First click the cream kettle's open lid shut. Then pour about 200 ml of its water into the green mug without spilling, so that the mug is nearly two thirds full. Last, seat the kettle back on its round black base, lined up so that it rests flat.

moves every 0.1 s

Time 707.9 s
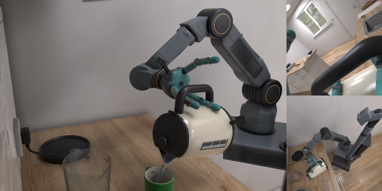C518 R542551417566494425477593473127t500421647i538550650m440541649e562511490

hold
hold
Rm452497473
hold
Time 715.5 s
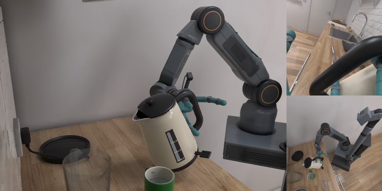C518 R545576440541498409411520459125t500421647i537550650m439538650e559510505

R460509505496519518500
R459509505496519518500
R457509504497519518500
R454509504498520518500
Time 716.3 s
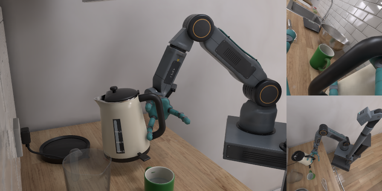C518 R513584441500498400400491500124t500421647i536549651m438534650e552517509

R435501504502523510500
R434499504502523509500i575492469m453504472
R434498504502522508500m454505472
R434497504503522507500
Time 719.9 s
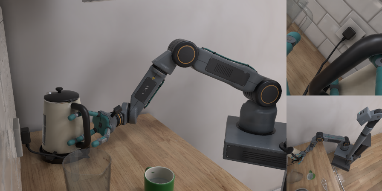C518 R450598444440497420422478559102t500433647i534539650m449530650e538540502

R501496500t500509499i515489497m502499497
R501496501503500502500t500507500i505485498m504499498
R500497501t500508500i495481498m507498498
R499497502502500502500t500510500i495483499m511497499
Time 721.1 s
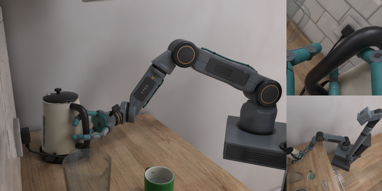C518 R448598445440498420422480560039t500467646i522513645m477512645e538540503

R500498502497500496500t500516495i481489491m520490491
R501498501497501495500t500496503i512507505m488507505
R501498501496501495500
R501498501496501494500t500489505
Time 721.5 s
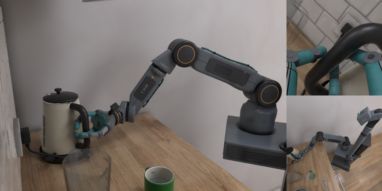C518 R448597446439498421422486561029t500474645i517510644m482510644e538540503

R501498501496501494500
R501497501496501494500t500499500
R502496501496501494500
R502496501496501494500
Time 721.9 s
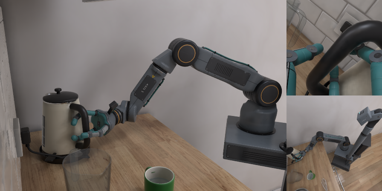C518 R448597446438499422422494562044t500470647i525515647m474515647e539539503

R502496501496501495500
R503497503
R506498506499500498500
R510498511
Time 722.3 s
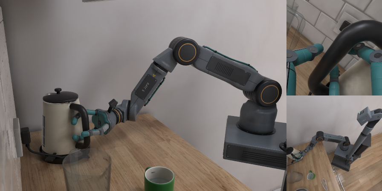C518 R448597446437500422422500563044t500470647i526515647m474515647e539538503

R513498515
R517498520
R520499524
R525499529
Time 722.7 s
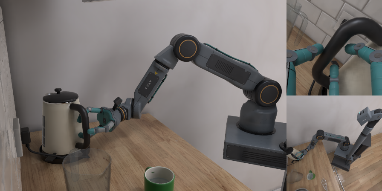C518 R453597452437500422422500563044t500470647i526515647m474515647e540534507

R526499531
R521499524
hold
hold
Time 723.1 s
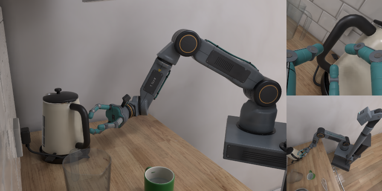C518 R459597460437500422422500563044t500470647i526515647m474515647e542531511

hold
R501498501
hold
hold
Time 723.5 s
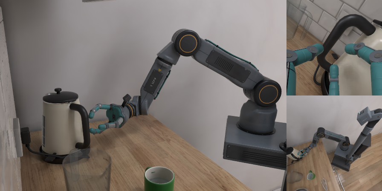C518 R460597460438500422422500562044t500470647i526515647m474515647e542531512

hold
R502498501
hold
hold
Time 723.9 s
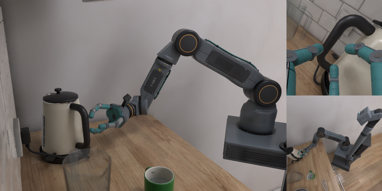C518 R460597460438500422422500562044t500470647i526515647m474515647e542530512

hold
hold
R505490505t500488500i511506500m490506500
R509481510t500476500i521512500m480512500
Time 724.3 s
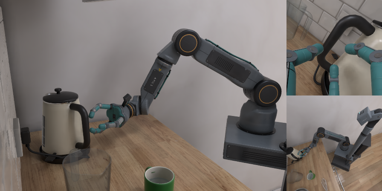C518 R460596460438500422422500562047t500468647i527516647m473516647e542530512

R514472516t500466500i530517500m471517500
R516468518t500462500i534519500m466520500
R515469518t500471500i529516499m471517499
R514472515t500484500i518510499
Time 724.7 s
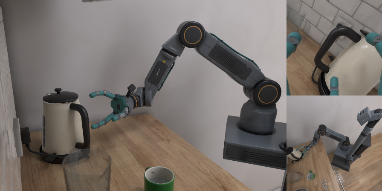C518 R464587465437500422422500563131t500425648i563536648m437537648e547522515

R511479512t500492499
R508484509t500496499
hold
Rt500500499
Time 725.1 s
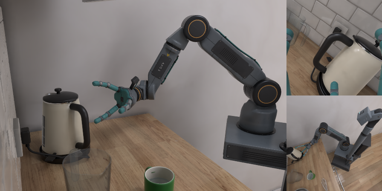C518 R467582469437500422422500563142t500417647i571541647m429541646e551517517

R501497502t500501500
hold
hold
hold
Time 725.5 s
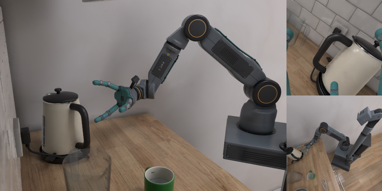C518 R467582469438500422422500562142t500418646i571541647m429541646e551517518

hold
hold
hold
hold
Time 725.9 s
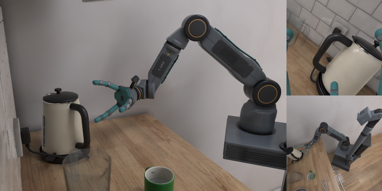C518 R467582469438500422422500562142t500418646i571541647m429541646e551517518

hold
hold
hold
hold
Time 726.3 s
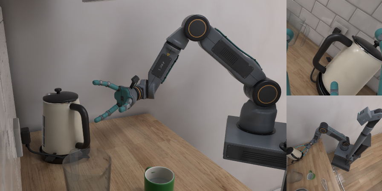C518 R467582469438500422422500562142t500418646i571541647m429541646e551517518

hold
hold
hold
hold
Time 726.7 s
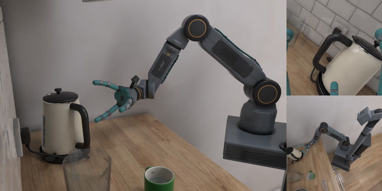C518 R467582469438500422422500562142t500418646i571541647m429541646e551517518

done
